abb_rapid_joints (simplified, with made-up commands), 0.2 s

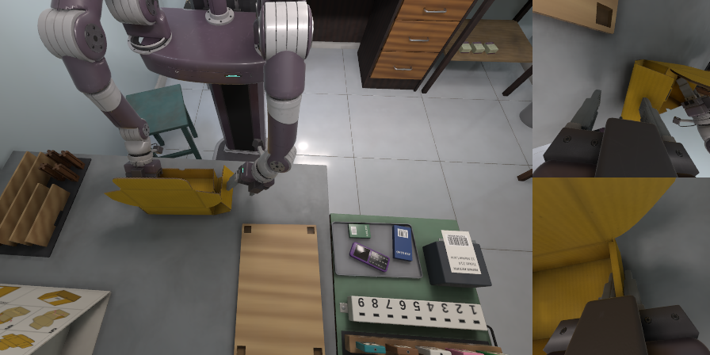R joints 3 33 73 76 -7 -40 -1, 448 -193 27, 60 5 -80, 8 -100 0, 14. L joints 7 34 56 78 70 34 -68, 410 110 71, 5 -53 -85, 8 -84 53, 70. Torso joints 778. Base. Camera 730 231 799, -45 -6 -89, -10 99 -1
T_ROB_R: MoveAbsJ [3.3,32.7,73.4,76.2,-7.4,-39.6,-0.5], v10, fine, tool0;
T_ROB_R: g_MoveTo 13.8;
T_ROB_L: MoveAbsJ [6.6,34.4,55.6,77.7,70.1,34.4,-68.0], v10, fine, tool0;
T_ROB_L: g_MoveTo 70.2;
Set_torso [777.6];
Set_base [0.0,0.0,0.0];

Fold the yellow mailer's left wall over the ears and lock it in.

T_ROB_R: MoveAbsJ [3.3,33.3,73.7,75.6,-7.0,-40.6,-0.9], v20, fine, tool0;
T_ROB_R: g_MoveTo 10.6;
T_ROB_L: MoveAbsJ [4.5,34.1,56.5,76.8,73.3,36.7,-68.7], v150, fine, tool0;
T_ROB_L: g_MoveTo 70.5;
